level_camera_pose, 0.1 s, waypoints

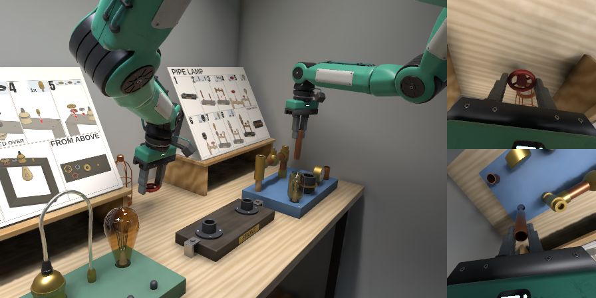R 272 259 1153, -1 100 0, -85 0 -53, 21. L -180 359 871, -18 98 11, -55 0 -84, 50. Base. Camera 427, 1 27 96, 100 -5 0
R568565538499600500415500447021 L455590468482598511445500416050 B500500500

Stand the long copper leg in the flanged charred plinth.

R568559538500600500415500447000 L455584468482598511445500416040
